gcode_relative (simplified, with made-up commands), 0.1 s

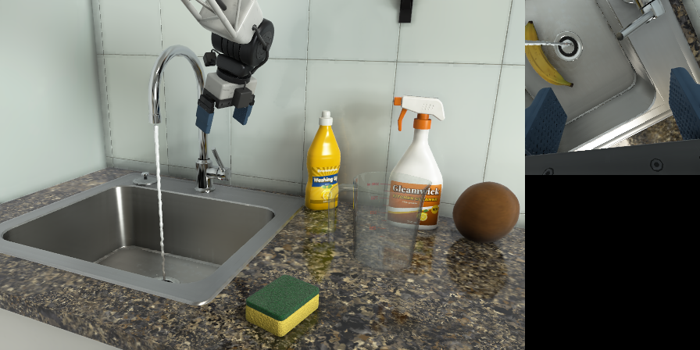R 674 767 207, -6 40 -92, 96 27 6, 94. Camera 273 -94 366, 48 83 -28, 87 -50 1

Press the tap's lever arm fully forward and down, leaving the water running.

G91 G1 X0.5 Y-0.8 Z0.4
